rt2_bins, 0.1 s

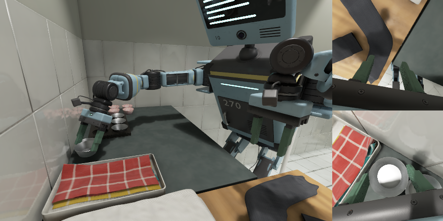R 767 -198 63, 46 21 -86, 43 -90 1, 77. L 421 237 163, 0 0 -100, -10 -100 0, 55. Base. Camera 836 367 357, -57 -77 -30, -81 59 3

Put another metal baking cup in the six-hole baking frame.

0 121 117 134 128 128 129 85 128 128 128 128 128 128 128 128 128 128
